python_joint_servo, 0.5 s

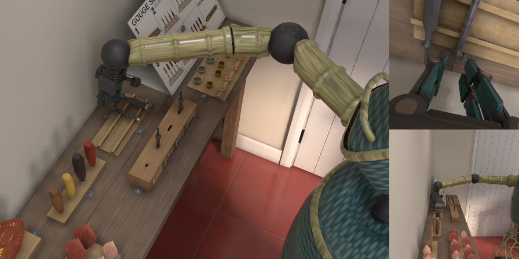R joints 83 19 89 72 79 75 -147, 929 25 65, 19 8 -98, -37 93 0, 30. Torso joints 626. Base. Camera -61 630 1497, 41 -41 -81, -68 -74 3
arm.servo_j([1.457, 0.329, 1.553, 1.258, 1.374, 1.309, -2.571])
arm.gripper.move(0.030)
torso.move(0.626)
base.move(0.000, 0.000, 0.000)

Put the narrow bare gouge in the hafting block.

arm.servo_j([1.419, 0.289, 1.549, 1.174, 1.351, 1.271, -2.607])
